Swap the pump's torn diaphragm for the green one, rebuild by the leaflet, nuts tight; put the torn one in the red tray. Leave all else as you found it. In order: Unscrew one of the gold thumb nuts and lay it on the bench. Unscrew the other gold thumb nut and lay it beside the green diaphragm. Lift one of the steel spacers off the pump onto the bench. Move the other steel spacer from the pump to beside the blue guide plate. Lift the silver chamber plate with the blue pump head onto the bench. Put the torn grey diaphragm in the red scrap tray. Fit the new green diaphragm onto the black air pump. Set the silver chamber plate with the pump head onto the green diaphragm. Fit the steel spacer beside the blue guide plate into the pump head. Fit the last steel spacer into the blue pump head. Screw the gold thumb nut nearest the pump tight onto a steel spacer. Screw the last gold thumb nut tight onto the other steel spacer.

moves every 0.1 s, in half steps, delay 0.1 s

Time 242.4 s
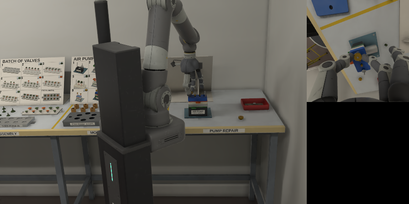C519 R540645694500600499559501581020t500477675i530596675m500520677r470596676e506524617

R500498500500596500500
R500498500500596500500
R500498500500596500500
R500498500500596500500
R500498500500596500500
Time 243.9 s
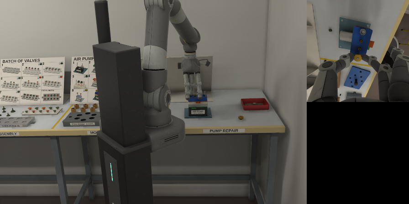C519 R540645694500600500504500400020t500477675i530595676m500520678r470595676e504524618

hold
hold
Rt500517494i500501500m500474489r500501500
R496500500500502500500t500527487i500503499m500460478r500502499
R496500500500514500500t500531484i500501500m500454472r500501500
R496500500500530500500t500532484m500453472r500499500
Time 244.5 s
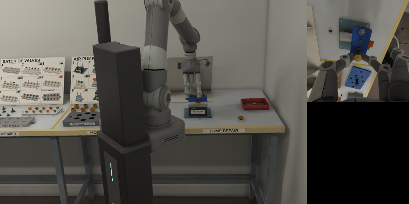C519 R540645694500600500501500400019t500478675i530597675m500520677r470597675e504524618

R496498500500536502500i500498501
R498498500500536502500r500498501
R498498500500538500500
R498498500500536500500
R498498500500522500500
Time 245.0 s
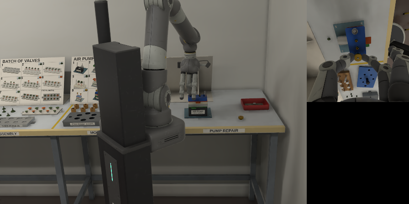C519 R540645694500600499468499405018t500479675i530595676m500520677r470595676e503524619

hold
hold
Rt500524489m500463481
Rt500508497m500486495
Rt500499500m500501500
Rt500498500m500502500
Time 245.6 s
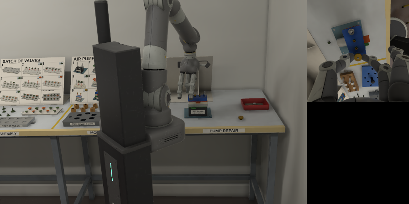C519 R540645694500600499463499407021t500477675i530595676m500521678r470595676e503524619

Rt500497500m500503500
Rt500496500m500503500
Rt500494500i500514492m500505500r500515492
Ri500519489r500519489
Ri500520488r500522486
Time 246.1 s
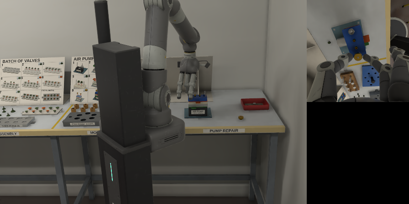C519 R540644694499600499463499407033t500471675i530606670m500527678r470606670e503524619

Ri500516489r500515489
Ri500511492r500511492
Rr500506495
Ri500503497r500504497
hold
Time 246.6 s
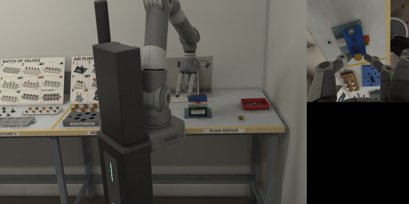C519 R540644694499600499463499407035t500470675i530622659m500528678r470624658e503524619

Ri500503497
R500498500i500505496
R500484500
R502466498i500502498
R510450495500494500500
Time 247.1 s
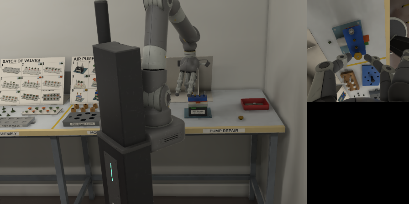C519 R540641694500600500463499407035t500470675i530625657m500528678r470625657e503523617

R523446492500486500500
R545464486500472500500
R566492478500458500500
R584514472500446500500
R592528468500440500500
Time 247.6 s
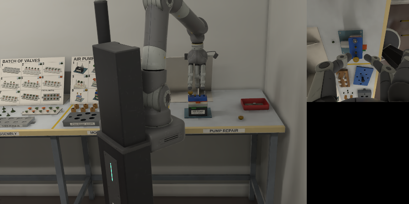C519 R554634689500600500494500400035t500470675i530625657m500528678r470625657e505523615

R595532465500438500500
R595532467500438500500
R595532467500438500500
R595532465500438500500
R593532466500440498500e546520526
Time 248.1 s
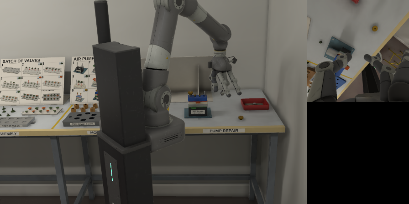C519 R581643680499600499551500414035t500470675i530625657m500528678r470625657e517527622

R590536468502444498500
R576546473502452500500
R562558478500460500500
R543568486500470498500
R525572492502482498500
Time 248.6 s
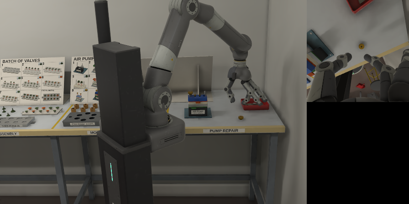C519 R600658674499600499582501443035t500470675i530625657m500528678r470625657e532535629

R512560495502492498500
R504542498
R498520502
R498506500
hold
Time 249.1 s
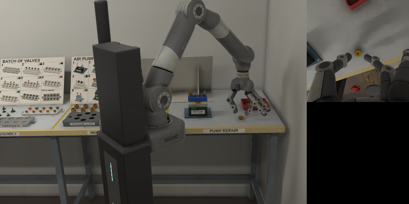C519 R602667673499600500584500446035t500470675i530625657m500528678r470625657e536538631

hold
R498510500
R498522500
R500524500
R500520498
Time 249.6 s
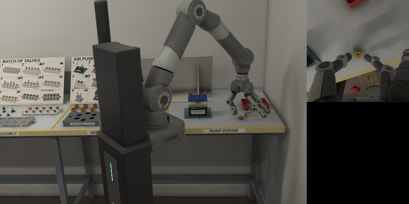C519 R601671673499600500584500446035t500470675i530625657m500528678r470625657e537539632

R500516498
R500514500
hold
R500502500
Rt500503500m500496500
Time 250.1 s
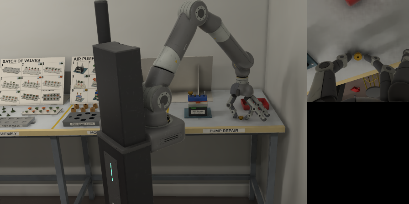C519 R601674673499600500584500446035t500470675i530625657m500528678r470625657e538540633

Rt500504500m500495500
Rm500495500
Rt500504500m500495500
Rt500504500m500495500
Rm500495500
Rt500499500m500499499
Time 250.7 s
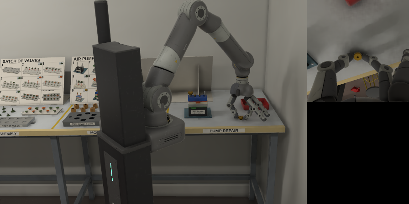C519 R601674673500600500584500446023t500475676i530625657m500521678r470625657e538540633

Rt500508498i500497503m500486495r500498502
Rt500517494i500493506m500473488r500495505
Rt500524490i500493506m500465483r500491507
Ri500492506r500492507
Rt500524490i500492506m500465483r500492506
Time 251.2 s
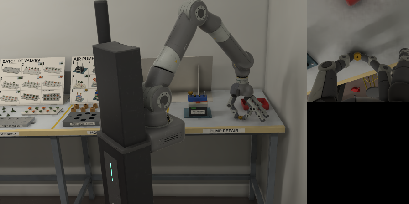C519 R601674673500600500584500446019t500477675i530617663m500519677r470617664e538540633

Ri500492506r500492506
Ri500492505r500492505
Ri500492505m500465482r500492505
R500496500i500493504r500494504
R500484500i500493504r500493504
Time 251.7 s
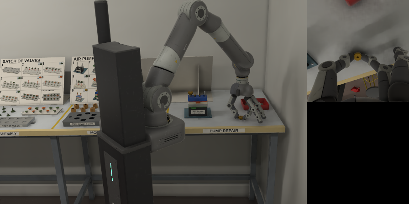C519 R601674673499600500584500446019t500477675i530605672m500519678r470605672e538540633

R500468500500496500500
R494448503500488500500i500495502r500498501
R488436505500474500500r500498501
R481440510500452500500i500497501r500498501
R473452512498434500500i500496502
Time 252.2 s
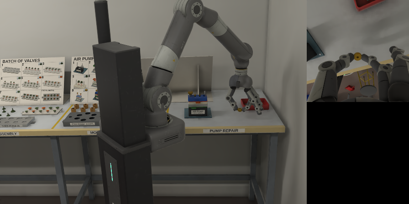C519 R599660674500600500594500466019t500477675i530598675m500519678r470600674e532535628

R465466517498418502500
R462472519500410502500
R459474518500406502500
R459474516500406502500
R460474520500406502500
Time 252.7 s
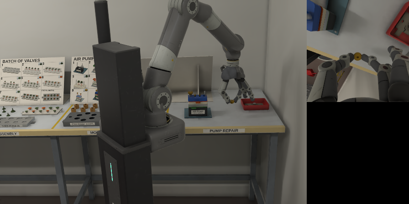C519 R588652679500600500588500548019t500477675i530594677m500519678r470599675e527530622

R461474517500406500500
R461474517500406500500
R461474517498408502500
R460472520498406502500
R462474519500406502500
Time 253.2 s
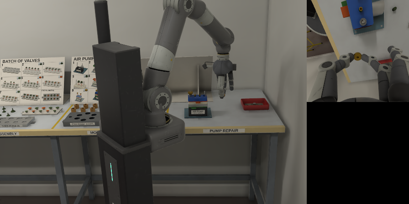C519 R578645684500600499516501599019t500477675i530594677m500519678r470599675e522528618

R461474517500406502500
R461474517500406502500
R460474520500406500500
R459472518500408500500
R459474518500406502500
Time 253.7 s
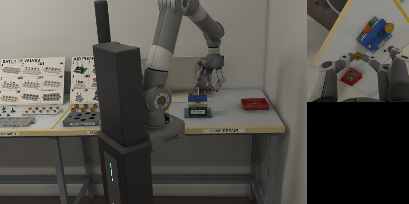C519 R566637689500600499433501574019t500477675i530594677m500519678r470599675e517526615

R462476519500408502500
R467488517500420502500
R473502512500436500500
R485518507500462500500
R494524503500486500500
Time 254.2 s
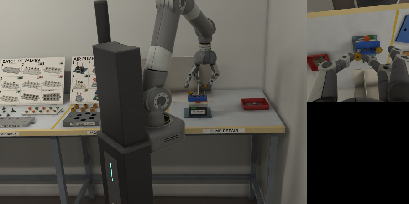C519 R558636692500600499401500516019t500477675i530594677m500519678r470599675e516525614

R498518500
hold
hold
hold
R502500500
R500502500
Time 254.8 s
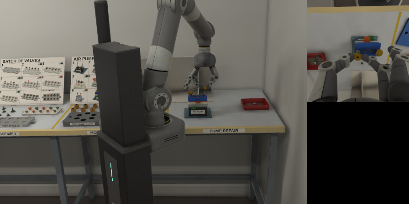C519 R558638692500600499401500515019t500477675i530594677m500519678r470599675e517525615

R500506500
R500510500
R500510500
R500508500
R500508498
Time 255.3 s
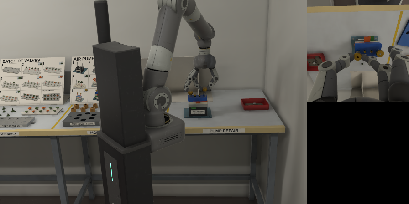C519 R558640693500600499401500515019t500477675i530594677m500519678r470599675e518526615

R500510498500498500500
R500510500
R500510500
R500508500
R500504500
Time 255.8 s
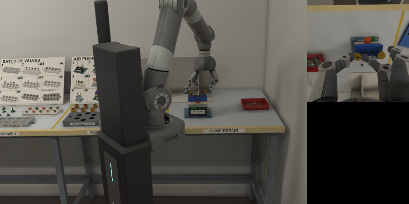C519 R558643692500600499401500514019t500477675i530594677m500519677r470599675e519526616

hold
hold
R500500500500516500500
R502500498500536500500
R502500498500564500500
R500500500500588500500
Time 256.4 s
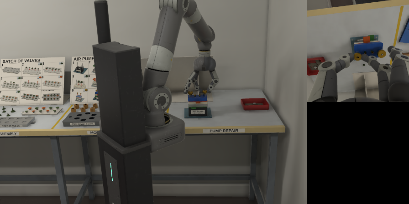C519 R558643692499600499406500533019t500477675i530594677m500519678r470599675e518526616

R500500500500598498500
R500500498500602498500
R500500498500600500500
R500500498500600500500
R500500500498600500500
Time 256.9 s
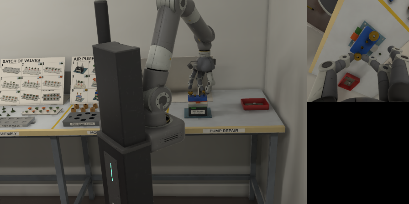C519 R558643692500600500471500596019t500477675i530594677m500519678r470599675e516526617

R500500500498600500500
R500500498500600500500
R498500498500600500500
R498500500500600500500
R498500500498600500500
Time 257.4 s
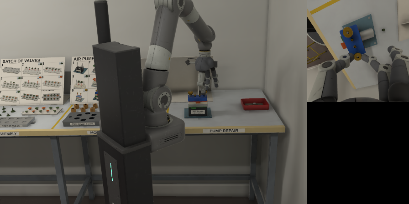C519 R558643692499600500563500578019t500477675i530594677m500519678r470599675e514526619

R498500500498600500500
R500500500500600500500
R498500500500600498500
R498500500500600500500
R500500500500600500500
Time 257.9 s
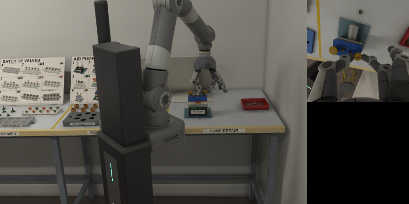C519 R558643692500600499600500493019t500477675i530594677m500519678r470599675e512526620

R500500500500600500500
R500500502500600500500
R500500502500600500500
R500500500500600500500
R500500500500600500500
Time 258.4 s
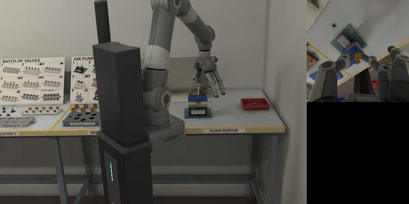C519 R558643692500600500551500414019t500477675i530594677m500519678r470599675e510526621

R500500502500600500500
R500500502500600500500
R500500500500596500500t500519492m500469486r500499500
R500502500500554500500t500508497m500486495
R500502500500496500500t500499500m500501500r500501500
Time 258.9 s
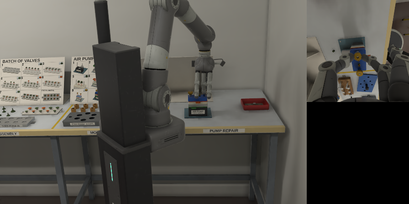C519 R558643692499600500464500407019t500477675i530594677m500520678r470598675e509526622

R502502500500448500500t500498500m500502500r500501500
R500504500500416500500t500497500m500502500
R500502500500404500500t500496500m500503500
R500500500500402500500t500494500i500513493m500506500r500510494
R500500500500402500500t500496501i500519490r500518489
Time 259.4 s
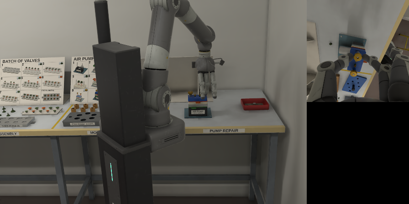C519 R558644692500600499526499403028t500473675i530595677m500524678r470599675e510526622

R500500500500402502500i500523486r500519487
R500498500500402502500
R500498500502402500500i500510491r500509493
R500500500502404500500i500505495r500506495
R500500498500404502500i500505496r500504496
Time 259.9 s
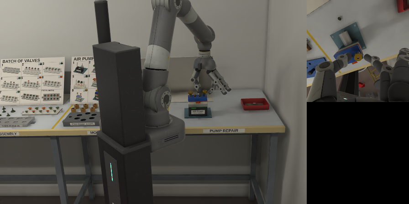C519 R558644692500600500593500464036t500470676i530619662m500528678r470621660e512526620

R502500500500402502500r500502498
R500500500500402500500i500508493
R500500500500404500500i500505496
R500500500500404500500
R502500500500402500500
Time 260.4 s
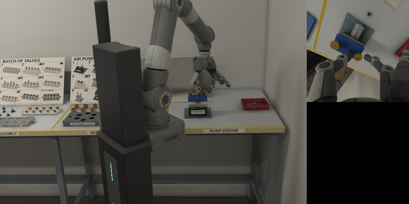C519 R558644692500600499584500554036t500470676i530625657m500528678r470624657e514526619

R500500498500402502500
R500500500500404502500
R500500500500404500500
R500500500500402500500
R500500500500402500500
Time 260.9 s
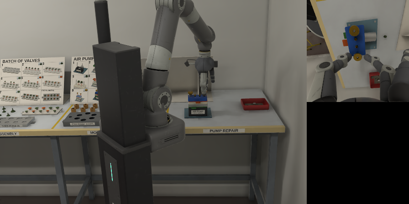C519 R558644692500600499506501600036t500470676i530625657m500528678r470624657e516526618

R502500500500404500500
R500500498500404502500t500503500m500497500
R498500500500402502500t500505500m500495500
R500500500500402500500t500505500m500495500e515502491
R500500500500404500500t500505500m500495500
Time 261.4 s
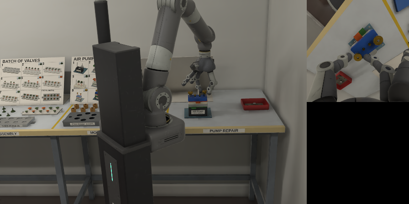C519 R558644692499600500423500563029t500473676i530625657m500525678r470624657e518526617

R502500500500404500500t500505500m500495500
R500500500500428500500t500505500m500495500
R500500500500482500500t500503499i500499501m500495498
R500500500500536500500t500512495i500495504m500481492r500495504
R500500500500574500500t500521491i500493506m500468485r500493506
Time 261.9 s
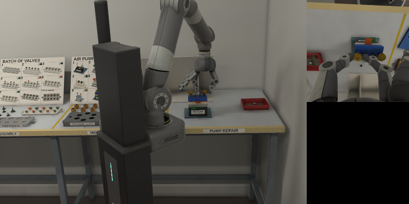C519 R558644692500600499401500516022t500476676i530625657m500522678r470624657e520526616

R500498500500592500500t500524489i500493506m500464482r500492506
R500498500500598500500i500492506m500464482r500492506
R500498500500598500500t500524490i500492506r500492506
R500498500500598498500i500492506r500492505
R500498500500598498500i500492505r500492505
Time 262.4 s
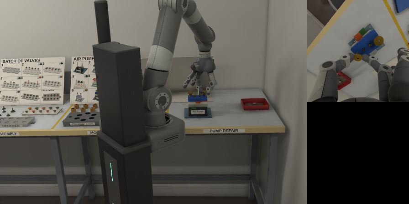C519 R558644692499600500450500586019t500478675i530613666m500520677r470612667e517526617

R500498500500598500500i500492505r500492505
R500498500500596500500i500493504r500492505
R500498500500596500500i500493504r500492505
R500498500500598500500i500494503r500492504
R500498500498598500500
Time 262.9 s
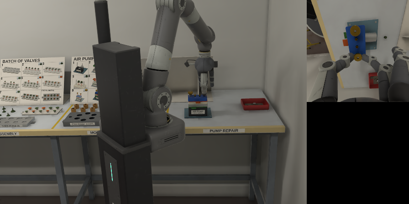C519 R558644692499600500540500592019t500478675i530602673m500520677r470600674e515526618

R500498500498598500500i500496502
R500498500500598498500
R500496500500598498500
R500496500500596500500
R500498500500596500500
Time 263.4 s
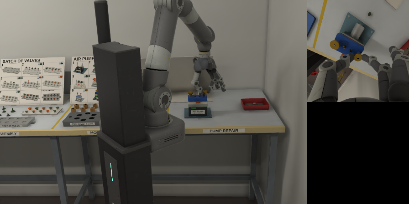C519 R558644692500600499598500521019t500478675i530597676m500520677r470596676e513526620

R500498500500598500500
R500496500500598500500
R500496500500596500500
R500498500500598500500
R500496500500598500500
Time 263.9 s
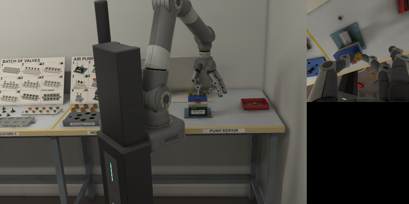C519 R558644692499600500575500434019t500478675i530597676m500520677r470596676e512526621

R500496500500598500500
R500498500498598498500
R500496500498596498500
R500496500500596500500
R500496498500592500500
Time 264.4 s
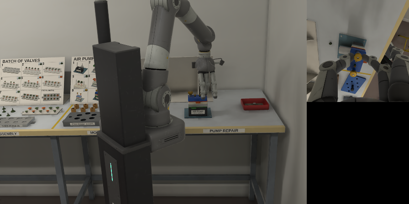C519 R558644692500600499491499400019t500478675i530597676m500520678r470596676e510526622

R500496500500556500500
R500496500500518500500
hold
hold
hold
hold
